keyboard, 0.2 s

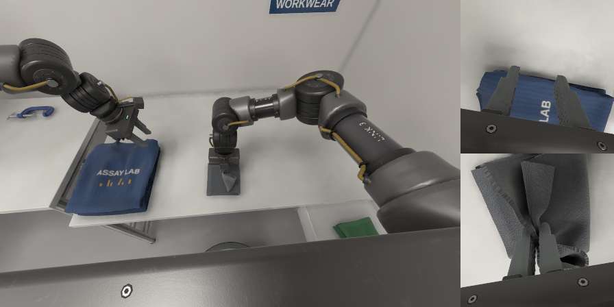R -27 611 345, -5 100 -1, 100 5 2, 7. L -298 451 382, 25 96 13, 0 14 -99, 41. Base. Head -5 55. Camera 1453, 0 82 57, 100 0 0

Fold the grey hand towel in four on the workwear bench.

R> a11 f12 l1 x2
